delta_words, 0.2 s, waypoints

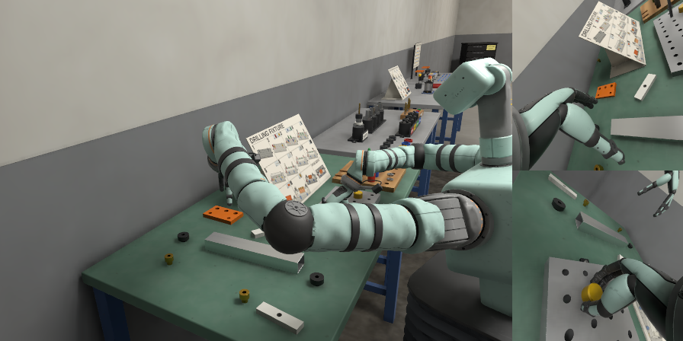R 219 550 1010, 0 100 0, -97 0 -24, 31, tips 13 15 105, 20 58 105, 5 59 105. L -92 396 901, 0 100 0, 19 0 -98, 81, tips 13 10 103, 18 -89 104, 3 -90 105. Base. Camera 589, -1 34 94, 100 4 0

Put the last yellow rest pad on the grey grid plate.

R up 16 open 17t500491500i500512500m500512500 L right 0
